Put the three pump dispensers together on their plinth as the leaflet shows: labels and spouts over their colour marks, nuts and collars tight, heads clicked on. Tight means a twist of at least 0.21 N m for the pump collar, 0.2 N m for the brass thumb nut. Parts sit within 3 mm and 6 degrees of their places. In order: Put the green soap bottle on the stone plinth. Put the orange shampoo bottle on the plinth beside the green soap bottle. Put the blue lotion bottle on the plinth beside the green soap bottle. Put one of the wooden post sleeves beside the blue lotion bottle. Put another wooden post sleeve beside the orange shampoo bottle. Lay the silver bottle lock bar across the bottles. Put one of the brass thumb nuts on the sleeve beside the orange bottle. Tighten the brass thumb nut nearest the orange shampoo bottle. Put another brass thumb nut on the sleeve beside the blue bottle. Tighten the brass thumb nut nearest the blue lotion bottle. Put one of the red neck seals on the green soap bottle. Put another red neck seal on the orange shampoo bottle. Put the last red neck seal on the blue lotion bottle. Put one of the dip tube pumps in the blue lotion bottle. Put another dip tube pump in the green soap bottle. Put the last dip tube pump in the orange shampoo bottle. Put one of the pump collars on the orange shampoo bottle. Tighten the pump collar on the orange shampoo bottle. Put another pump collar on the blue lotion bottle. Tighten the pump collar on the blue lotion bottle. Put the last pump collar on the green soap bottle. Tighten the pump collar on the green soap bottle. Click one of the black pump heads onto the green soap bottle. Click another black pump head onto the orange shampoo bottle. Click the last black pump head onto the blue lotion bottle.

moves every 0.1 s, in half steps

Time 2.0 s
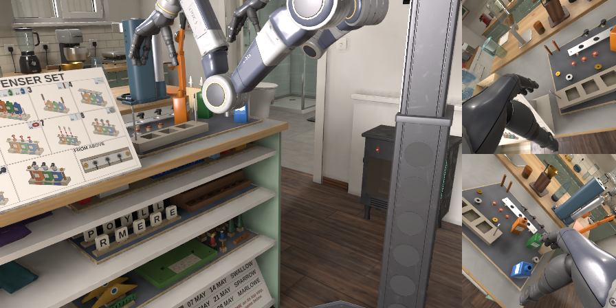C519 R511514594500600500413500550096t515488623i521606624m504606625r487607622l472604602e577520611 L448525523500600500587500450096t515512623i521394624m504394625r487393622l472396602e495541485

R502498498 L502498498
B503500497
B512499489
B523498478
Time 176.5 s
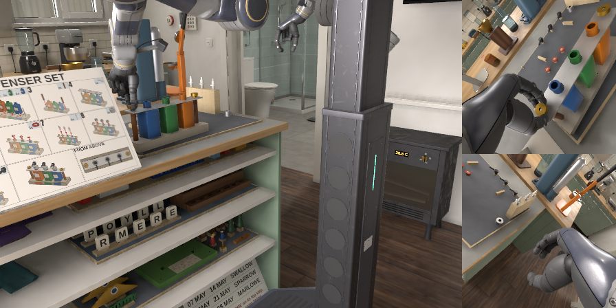C519 R554527648500600500413500550034t515522624i524572626m506571625r490540566l479539559e633522608 L424557535500600500531500405017t515469624i525438625m506436624r490459557l478459552e451481439

L500500500500570500500t500489497i498506498m500504499e494630497
L500500500502560500500m500503499r500499499
L500500500502534500500r500498499
hold
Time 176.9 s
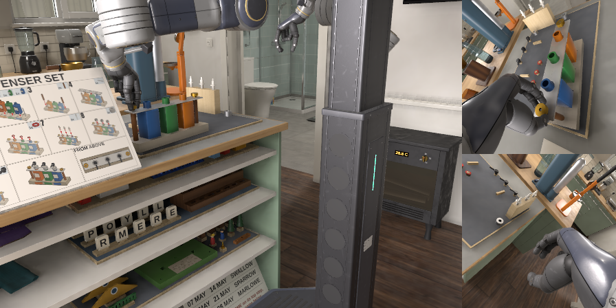C519 R554527647500600500413500550034t515522624i524572626m506571625r490540566l479539559e633521608 L424557535500600501492501400018t516470624i524438625m506437624r490458556l478458551e450500439

hold
Lt499487496
Lt499493498i499503499m500502499
Lt500499500i500501500m500501500
L502500500498486500500t500502500i500499500m500499500
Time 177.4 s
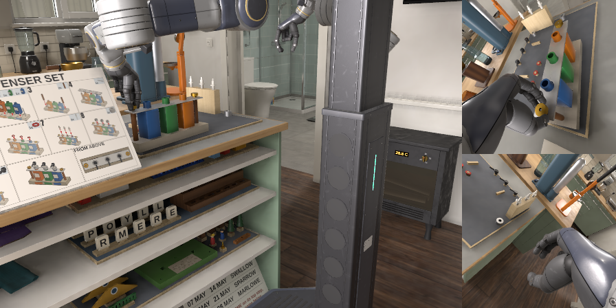C519 R554527647500600500413500550034t515522624i524572626m506571625r490540566l479539559e633521608 L424557535501600501491501400019t515471624i524437625m506437624r490457556l478458551e450500439

L500498500498458500500t500503500i500497500m500497500e509464487
L500498498498436500500t500503500i500496500m500495500e511428485
L502498498500432502500t500503500i500496500e504412500
L504498498500438502500i500496500r500500501e499416510
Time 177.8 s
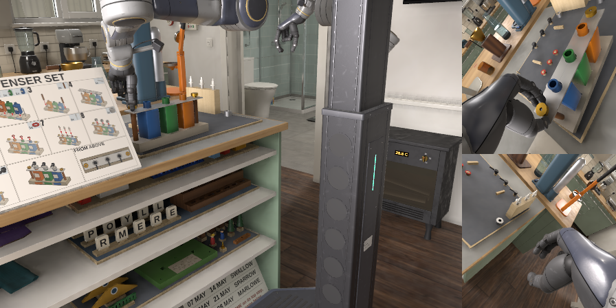C519 R554527647500600500413500550034t515522624i524572626m506571625r490540566l479539559e633521608 L424557535500600499531499405027t515474624i524434625m506432624r490457556l478458551e452487438

L504498500500442500500i500497500r500502503l500501501
L504498500500442500500m500499501r500504505l501502505
L500496500500434500500r500501504l500502504
L500496498502428500500m500499501r500501503l501502506
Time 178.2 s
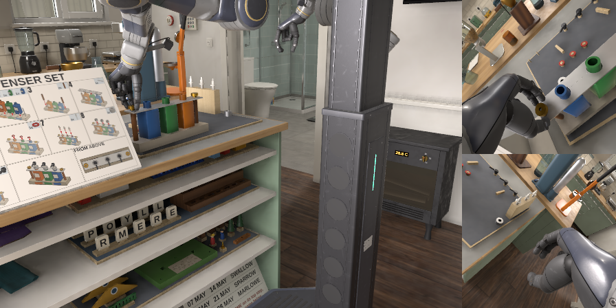C519 R554527648500600500413500550034t515522624i524572626m506571625r490540566l479539559e633521608 L424556535501600499569499428030t515476624i524431625m506431625r490460560l478460554e449482441

L500498498502420502500r500500502e462538540
L500498500500412502500r500500502l501500504
L500500500498404500500r500500502l500500502e439528592
L500502500498402500500t500499500i500501500m500501500r500500504l500500502
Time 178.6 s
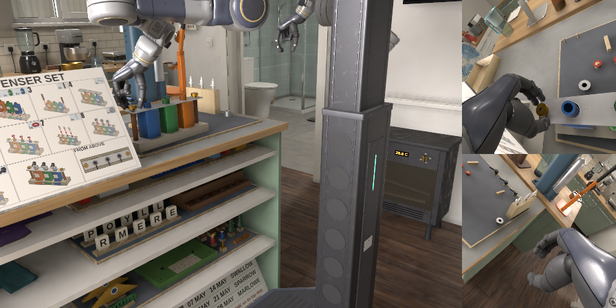C519 R554527647500600500413500550034t515522624i524572626m506571625r490540566l479539559e633522608 L424556535501600501599500484030t515476624i524431625m506431626r490459563l479461559e440489454

L500502500498402500500t500495500i500505500m500506500e454534607
Re500498500 L504502498498402500500e464520602
L504502496498428500500t500496500i500506500m500506500
L504500496498466500500t500501500i499501500m500501500
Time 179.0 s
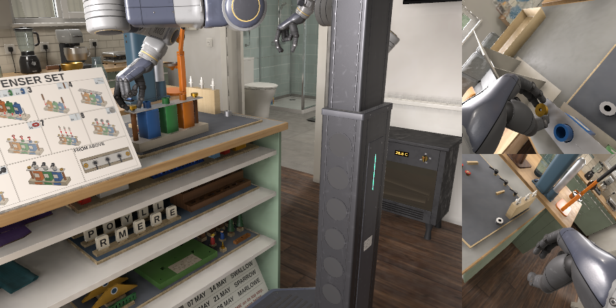C519 R554527648500600500413500550034t515522624i524572626m506571625r490540566l479539559e634521608 L424556536499600501588500548022t515472624i524436626m506435626r490459566l479461560e432494473

Lt501490497i499505498m500506497r500500499l500500498
Lt502482494i498508497m500510495r500500497l501500497
L502500498500526498500e504486483
L502500498500564498500t501483494i499509497m500510496r500500497l501499497
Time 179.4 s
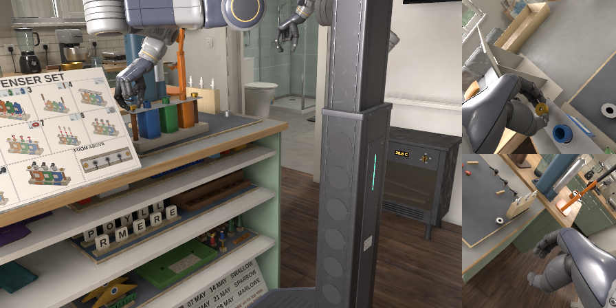C519 R554527648500600500413500550034t515522624i524572626m506571625r490540566l479539559e634521608 L424557536500600500589500545018t516469623i523437625m506437625r490460564l479461557e432494472

L502500498500588500500t501482494r500500497e526464419
L502500498500596500500i499509497l501500498
L502500498500598500500t501481494i498510497m499511496r500500497l500500498e551470401
L502500498500598498500l500500498
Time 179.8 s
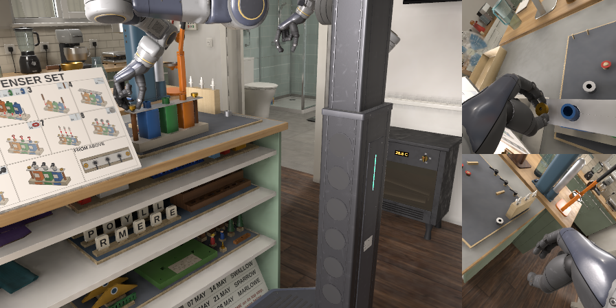C519 R554527647500600500413500550034t515522624i524572626m506571625r490540566l479539559e634521608 L424557535500600500597500477017t516469623i524438625m506437625r490460561l479461555e440486453

L502500498502590498500i498509497m500510496r500500497l500500498e555466428
L502500498502580498500t500483494r500499497l500499498
L502502498502572500500t500485496i499508498m500508497
L502502498502564500500t500486496m500508497l500499499
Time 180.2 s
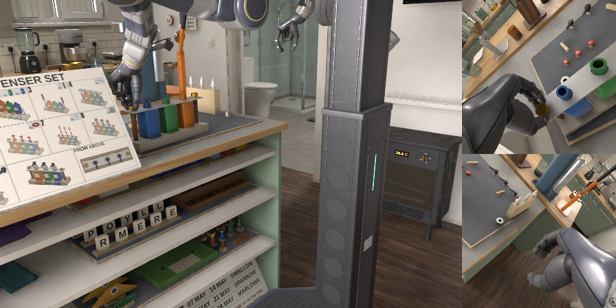C519 R554527647500600500413500550034t515522624i524572626m506571625r490540566l479539559e634521608 L424557535500600499565499424017t516469624i524438625m506437625r491459557l479460552e450478442

L502500498502556498500i499507498r499499499l500499499
L500500498500552498500t500487496e505516489
L500502498500554500500t500488496i499506498m500507497r499499499l500499499e504572476
L502500498502562500500r500499499e500612480
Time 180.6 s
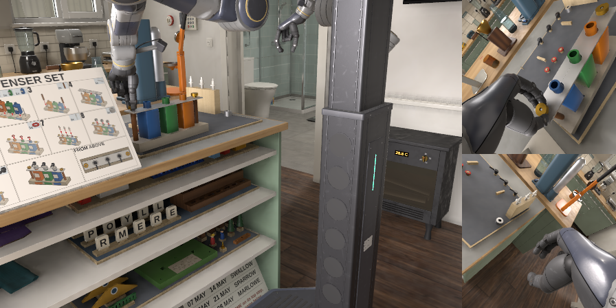C519 R554527648500600500413500550034t515522624i524572626m506571625r490540566l479539559e634521608 L424557535500600499529499404017t516470624i524438625m506437625r490458556l478459551e451482439

L502500498502568498500m500506498e494618497
L502500500502558500500
L502500500500530500500t500486496m500507497r500499500
hold
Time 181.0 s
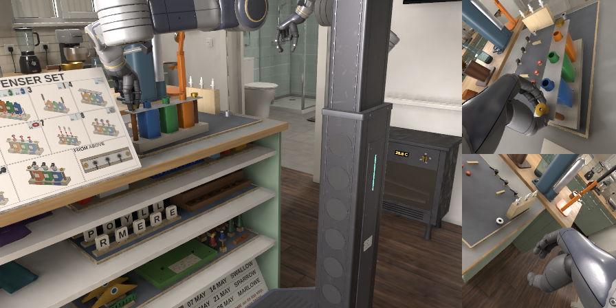C519 R554527647500600500413500550034t515522624i524572626m506571625r490540566l479539559e633521608 L424557535501600500492500400018t516470624i524438625m506437625r490457556l478458551e450498439

hold
hold
Lt500491498i499504499m500504499
L502500498500496500500t500499500i500501500m500501500
L502500498500472500500t500501500i500499500m500499500
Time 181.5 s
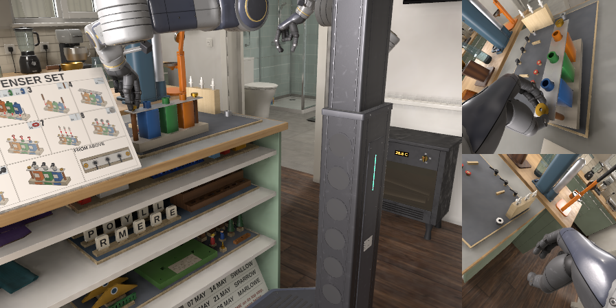C519 R554527647500600500413500550034t515522624i524572626m506571625r490540566l479539559e634521608 L424557535501600500493500400019t515470624i524438625m506437625r490457556l478458551e450498439

L502500498500446502500t500502500i500497500m500497500e511444489
L502498498498434502500t501503500i500496500m500496500
L502498498500436500500t501503500i500496500e501418508
L502498500502442500500e496426518
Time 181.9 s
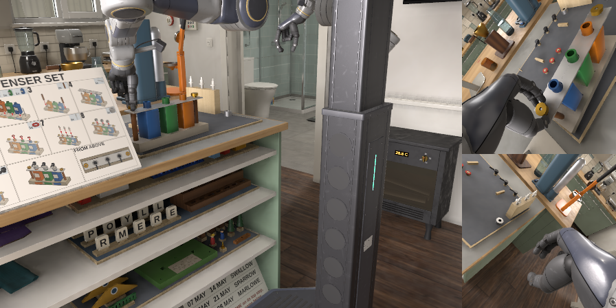C519 R554527647500600500413500550034t515522624i524572626m506571625r490540566l479539559e634521608 L424557535500600499536499407026t516474624i524434625m506433625r490457556l478458551e452483438

L502498500500444500500t500502500i500498500m500498500r500500503l500501501
L502496500500440500500t499501500i499498500r500502506l501502505
L502496498500432500500t499501500r500501504l500502504
L500496498502426502500m500499500r500502505l501502504
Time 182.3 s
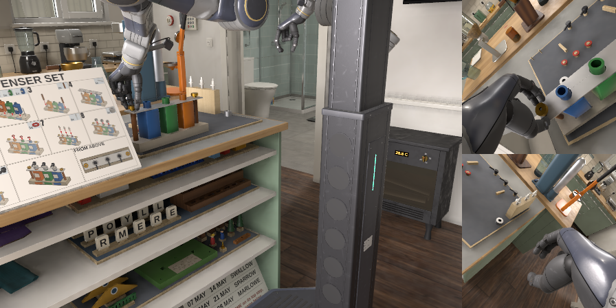C519 R554527648500600500413500550034t515522624i524572626m506571625r490540566l479539559e634521608 L424556535501600499573499432029t515475624i524431625m506431625r490458561l479460554e449480442

L498498500500416502500t500501500r500501504l500501504e453538553
L498498500500406500500r500502503
L500498500500402500500r500500502l500499503e441526600
L502500500498400500500r500500502l501500502
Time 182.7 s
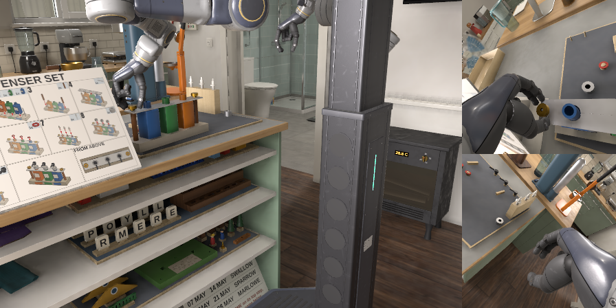C519 R554527648500600500413500550034t515522624i524572626m506571625r490540566l479539559e633521608 L424556535501600501600499492031t515476624i523431625m506430625r490460564l478461558e438488456

Re500500500 L502502498498400500500e456528607
L504504498498402500500t500498500i500502500m500503500e468490604
L504502498498402498500t500496500i500504500m500505500e480452602
L504502498498406498500m500505500e493432595
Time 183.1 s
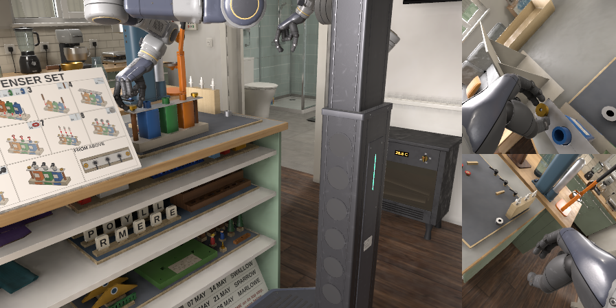C519 R554527648500600500413500550034t515522624i524572626m506571625r490540566l479539559e634521608 L424557536500600501585500553029t515475624i523432625m506432625r490460566l479461560e431486478

L504500498498438500500t500497501i500504501m500505500e502446566
L502496500498474500500t500497501i500504501
L502498498500494498500t500497500i500503500e501490508
L502500496502504498500t500495498i500503498m500504498r500500499l500500499e502490502
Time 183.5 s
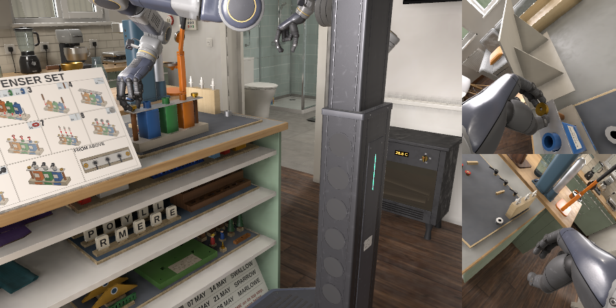C519 R554527648500600500413500550034t515522624i524572626m506571625r490540566l479539559e634521608 L424557535499600500559500581021t515471625i524435626m506436626r490460566l479461560e432479486

L502500498500538498500t501489496i499505497m500506497r500500497l500500497e502490482
L502500498500576500500t501490497i499504498l501500497e505500451
L502500498500594500500t500489497i499505499r500500497e509510425
L502498498500598500500t500485495i499508498m500507497r500500497l501499497e515512408
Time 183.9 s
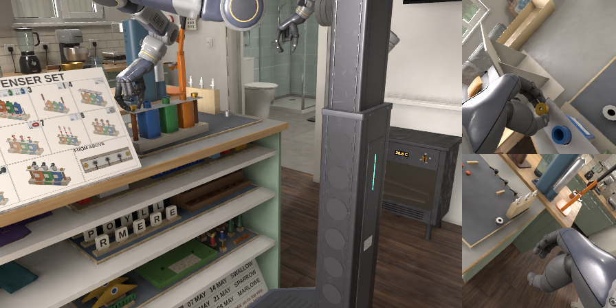C519 R554527648500600500413500550034t515522624i524572626m506571625r490540566l479539559e634521608 L424557535500600500589500546018t516470624i524436625m506437625r490460563l479461557e433478477

L500498498502598500500t500482494i499510498m499509497e528518393
L500500498502598500500t501481493i499511497m499510496r500500497
L502498498500598500500t501480493r500500497l500500498
L502500498500596500500t500481494i498509497m500509497l500500498e554474412
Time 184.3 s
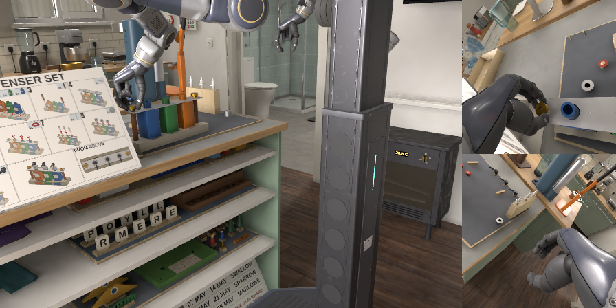C519 R554527647500600500413500550034t515522624i524572626m506571625r490540566l479539559e634521608 L424557535500600500596499473016t516469623i524437625m505438625r490460560l479460554e441479454

L500500498502584500500t500483495m501508497r500499497l500500498
L502500498502570500500t500485495i498507497l500499498e538476458
L502500498500562498500t499487496i499506498m500507497e527492469
L502500498500558498500t499488497m500506498r499499499e520496476
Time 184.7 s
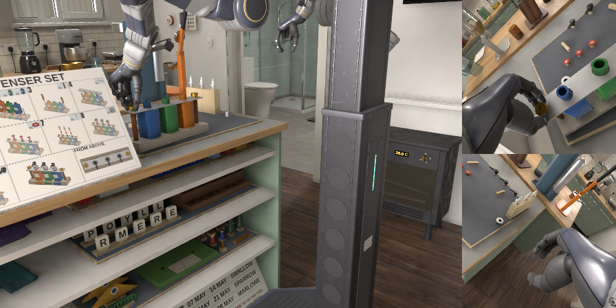C519 R554527647500600500413500550034t515522624i524572626m506571625r490540566l479539559e634521608 L424557535500600499567499426017t516469624i524437625m506438625r491459557l479460552e449474444

L502500498502554500500t499488496m500507497l500499499e514514479
L502500498500552500500t500487496r499499499e506534481
L502500498500554500500r500499499e504562478
L502500498500560500500e502606480
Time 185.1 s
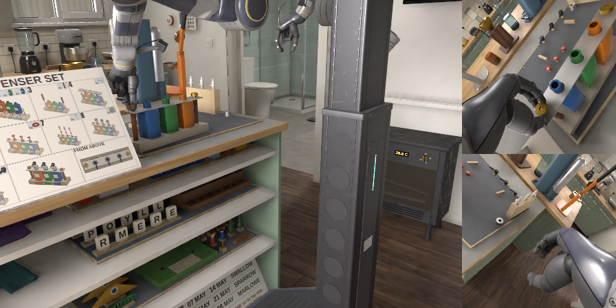C519 R554527648500600500413500550034t515522624i524572626m506571625r490540566l479539559e634521608 L424557535500600499533499406017t516469624i524437625m506438625r490458556l478459551e451481439

L502498500502568500500e499634492
L502498500502566500500e493602509
L502500500500540500500
L504498500
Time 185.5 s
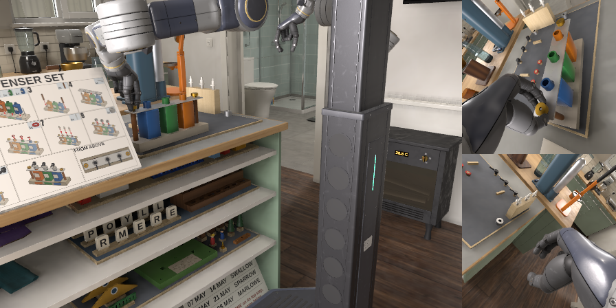C519 R554527647500600500413500550034t515522624i524572626m506571625r490540566l479539559e634521608 L424557535501600500492500400017t516469624i524437625m506438625r490458556l478459551e451501439

hold
hold
Lt499491498i499504499m500505499
L502498498500494500500t500498500i500501500m500501500
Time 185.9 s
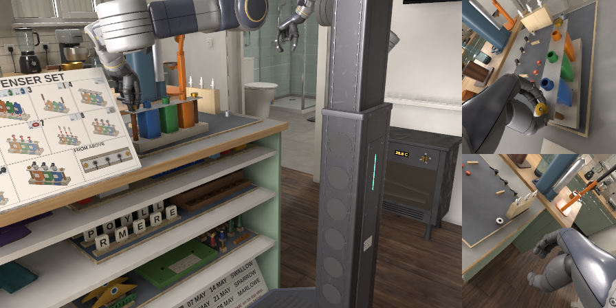C519 R554527647500600500413500550034t515522624i524572626m506571625r490540566l479539559e634521608 L424557535501600500492500400018t516470624i524437625m506437625r490458556l478459551e450501439

L502498498500470500500t500501500i500499500m500499500
L502498500500444502500t500502500i500498500m500498500e509432485
L502498498500434502500t501503500i500496500m500497500e502376502
L502498498500438500500t501503500i500496500m500496500
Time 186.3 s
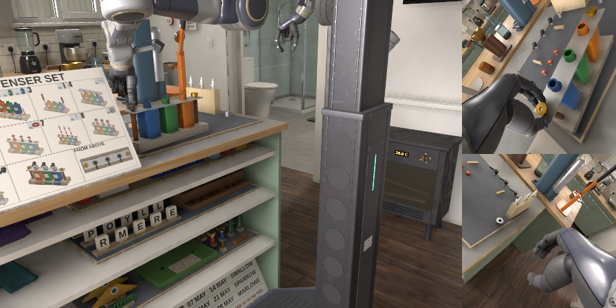C519 R554527647500600500413500550034t515522624i524572626m506571625r490540566l479539559e634521608 L424557535500600499531499405024t516473624i524433625m506434625r490458556l478459551e452487438

L502498500500442500500
L502498500500446500500i500499500m500497500
L502498498500442500500t500501500i500499500r500502503l501502503
L502498498500432500500t499501500r500502506l500502505
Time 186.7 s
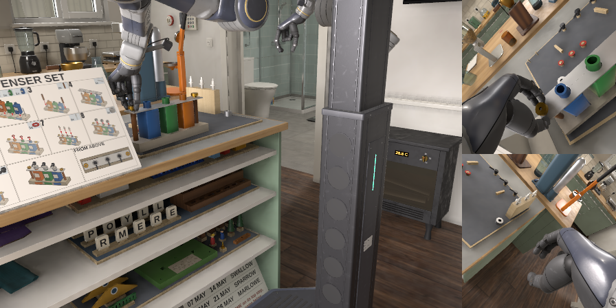C519 R554527648500600500413500550034t515522624i524572626m506571625r490540566l479539559e634521608 L424557535501600499568499427029t516475624i524431625m506431625r490459557l479460552e450478441

L500496500502426502500r500501505
L500496500502418502500t499501500r500500503e456538548
L500498500500406502500t500501500r500500502l500500502
L500500500498400500500r500500502e437530600
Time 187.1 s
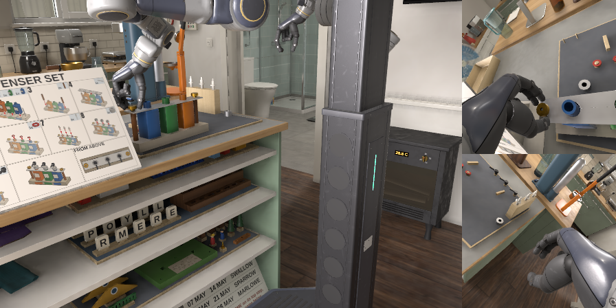C519 R554527647500600500413500550034t515522624i524572626m506571625r490540566l479539559e634521608 L424556535500600501598500482030t515476624i524431625m506431625r490459562l478461556e441486451

L500502500498398500500t500499500i499501500m500502500r500500504l501500504
L502502500498398500500t500495500i499504500m500505500e456526611
L506504497498400498500e468486608
L504500498498428500500t500496500i500504500m500505500e484460582
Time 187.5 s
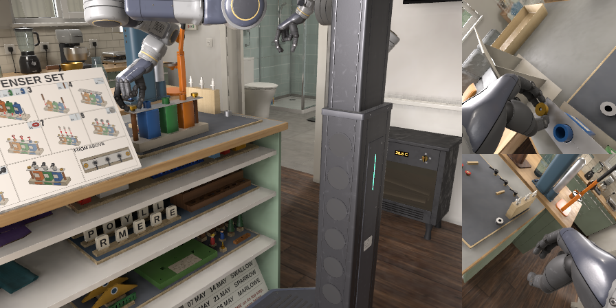C519 R554527648500600500413500550034t515522624i524572626m506571625r490540566l479539559e634521608 L424557536500600501585500552022t515472624i523434625m506435626r490459566l479461560e432489473

L502498498498468500500m500501500e496464543
Lt501491498i500503499m500505498r500500499l500500499
Lt502483495i499507498m500509496r500500497l500500497
L502500496500530500500
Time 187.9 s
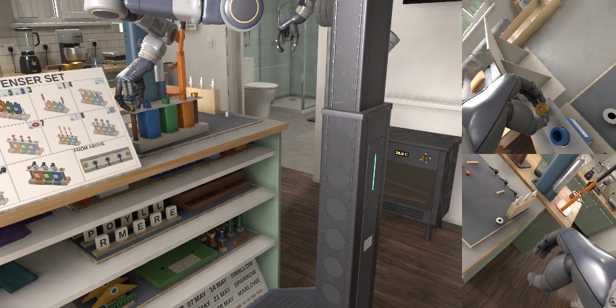C519 R554527648500600500413500550034t515522624i524572626m506571625r490540566l479539559e634521608 L424557536500600500583500556018t516469624i524436625m506436625r490459564l479461558e432484478

L500500496500572500500t501484495i499508498m500510496r500500497l501500497e515476442
L500498496500594500500m500509497r500500497l501499498e526464419
L500498496500600500500t500483495m500509497l501499498
L502500498500598500500t500482494i499508498m500510497r500500497l500500498e547472401
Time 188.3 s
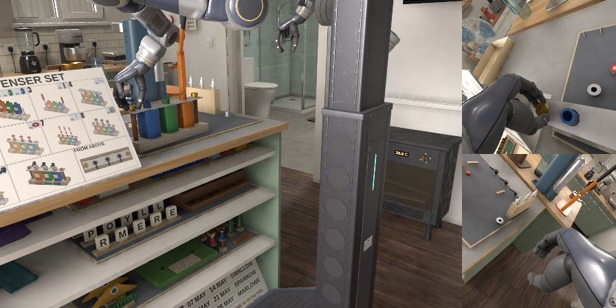C519 R554527647500600500413500550034t515522624i524572626m506571625r490540566l479539559e634521608 L424557535500600500600500490017t516469624i524437625m506437625r490459561l479460555e437479462

L502500498500594500500m500509496l500500498e551494405
L502500498500586500500t499484495i499507498m500509497r500499497l500500498
L502500498502574498500t499486496i499506498m499508497l500499498e543490442
L502500498502566498500t499488496r500499498l500499498e534486461
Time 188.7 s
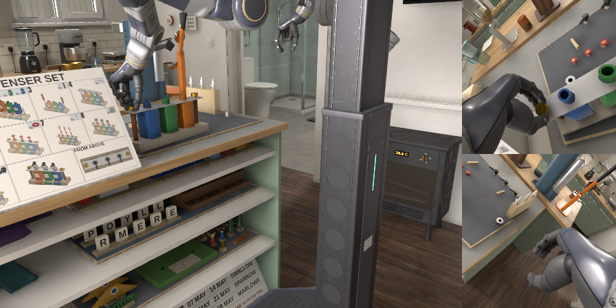C519 R554527647500600500413500550034t515522624i524572626m506571625r490540566l479539559e634521608 L424557535500600499576499435017t516469624i524437625m506436626r490459558l479459553e447476446

L502500498502562500500t499489497i499505499m500507497r499499498e527496467
L502500498502558500500t499490497l500499499e518496480
L502500498502554498500r499499499l500499499
L500500498500550500500i499504498r500499499e503522490
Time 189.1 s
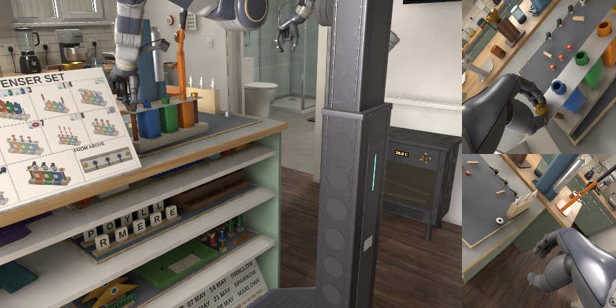C519 R554527648500600500413500550034t515522624i524572626m506571625r490540566l479539559e634521608 L424557535500600500543499410018t515469624i524437625m506436625r490458556l478458551e451474442

L500500498500554500500e503582472
L502500500500564500500i499504499m500506498e500634476
L502500498502572500500t500487496i499505499m499508497e496634496
L502500498502556500500t500485496i499506499
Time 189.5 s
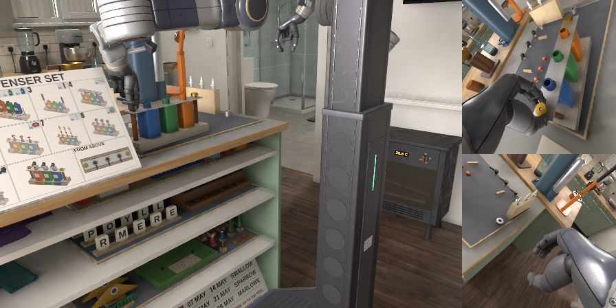C519 R554527647500600500413500550034t515522624i524572626m506571625r490540566l479539559e634521608 L424557535501600500498500400018t515469624i524437625m506436625r490457556l478458551e451497438

L502500500500526500500m500509497
Lt500486496i499506498
Lt500487496m500508497
Lt500488497i499504499m500506498
Lt500494499i500502500m500503499
Lt500501500i500500501m501500500
